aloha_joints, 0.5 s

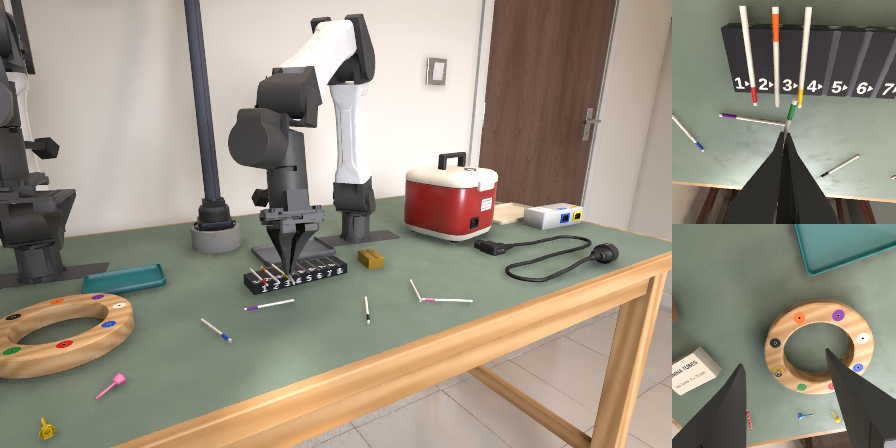R joints 13 -7 112 74 92 12, 253 -252 116, 2 -4 -100, -1 100 -4, 75. L joints 43 9 111 49 100 42, 292 82 48, 26 -1 -97, 1 100 -1, 3. Camera 844 -53 276, -90 35 -27, 36 93 0
[0.751, 0.148, 1.942, 0.850, 1.738, 0.725, 0.04, 0.232, -0.123, 1.957, 1.298, 1.613, 0.218, 1.00]

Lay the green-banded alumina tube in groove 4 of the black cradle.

[0.843, -0.028, 2.162, 0.861, 1.781, 1.000, 0.00, 0.232, -0.123, 1.957, 1.298, 1.613, 0.218, 1.00]
